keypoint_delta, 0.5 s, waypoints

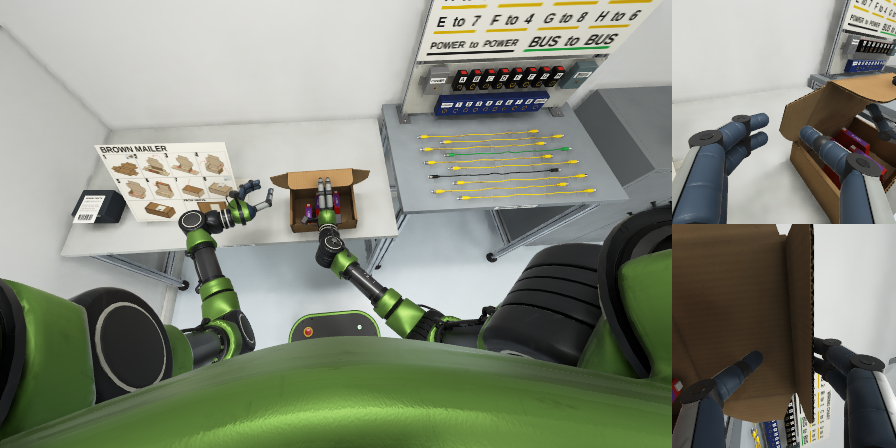R -37 704 469, -9 -26 96, 2 -97 -26, 45, tips 0 -32 145, 12 30 147, -12 30 146. L -244 718 465, 44 22 87, 89 0 -45, 34, tips 0 26 145, 12 -25 146, -12 -25 147. Base. Camera 1678, 0 91 42, 100 0 0

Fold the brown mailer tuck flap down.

R571506434552596481561583528t500500500i500501499m500501500 L501499499504501498496501503t500499500i500500500m500500500 B500500500
